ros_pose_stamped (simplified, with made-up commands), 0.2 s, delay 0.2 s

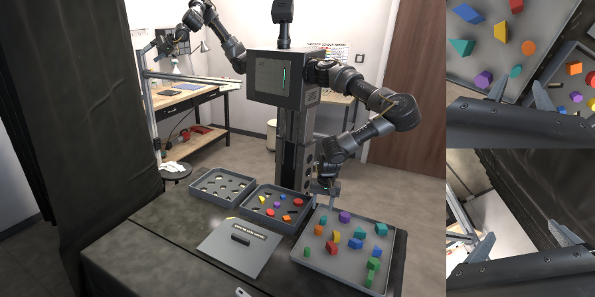R 528 -471 657, 60 -62 -50, 80 44 41, 110. L 309 434 94, 0 0 -100, 49 -87 0, 52. Base. Camera 1201 874 815, -58 -69 -43, -75 66 -4
right_pose: {position: {x: 0.5280, y: -0.4715, z: 0.6571}, orientation: {x: 0.522, y: 0.690, z: -0.078, w: 0.494}}
right_gripper: {position: 0.1100}
left_pose: {position: {x: 0.3087, y: 0.4342, z: 0.0942}, orientation: {x: 0.968, y: 0.251, z: -0.001, w: 0.002}}
left_gripper: {position: 0.0515}
base: {forward: 0.0000, left: 0.0000, turn_left: 0.000}

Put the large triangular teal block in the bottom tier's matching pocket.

right_pose: {position: {x: 0.5282, y: -0.4711, z: 0.6570}, orientation: {x: 0.522, y: 0.690, z: -0.078, w: 0.494}}
left_pose: {position: {x: 0.2782, y: 0.5346, z: 0.0902}, orientation: {x: 0.993, y: 0.118, z: 0.000, w: 0.001}}
base: {forward: -0.0001, left: 0.0000, turn_left: 0.000}
